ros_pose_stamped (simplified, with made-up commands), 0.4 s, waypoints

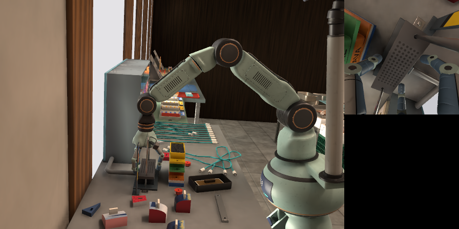R 547 56 54, -1 1 -100, 100 2 -1, 92, tips 0 -56 147, 46 27 146, -46 26 146. Base. Camera 468 1254 577, -1 -97 -25, -100 0 7
pose: {position: {x: 0.5471, y: 0.0555, z: 0.0541}, orientation: {x: -0.702, y: -0.712, z: -0.001, w: 0.006}}
gripper: {position: 0.0920}
thumb: {thumb_x: 0.0000, thumb_y: -0.0559, thumb_z: 0.1466}
index: {index_x: 0.0458, index_y: 0.0268, index_z: 0.1463}
middle: {middle_x: -0.0460, middle_y: 0.0264, middle_z: 0.1464}
base: {forward: 0.0000, left: 0.0000, turn_left: 0.000}

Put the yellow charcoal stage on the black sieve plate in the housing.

pose: {position: {x: 0.5454, y: 0.0560, z: 0.0746}, orientation: {x: -0.702, y: -0.712, z: -0.001, w: 0.006}}
gripper: {position: 0.1002}
thumb: {thumb_x: 0.0000, thumb_y: -0.0581, thumb_z: 0.1466}
index: {index_x: 0.0501, index_y: 0.0294, index_z: 0.1463}
middle: {middle_x: -0.0503, middle_y: 0.0290, middle_z: 0.1464}
base: {forward: -0.0001, left: 0.0002, turn_left: 0.000}
